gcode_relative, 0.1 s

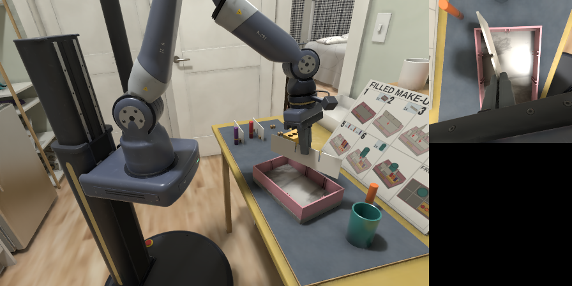R 507 59 942, 16 -12 -98, -57 -82 1, 2. Base. Camera 426 -532 1278, -25 84 -48, 97 25 -7

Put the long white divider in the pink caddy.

G91 G1 X-5.3 Y-0.8 Z-8.9 A-0.1 B-0.1 C-4.4 S0.0
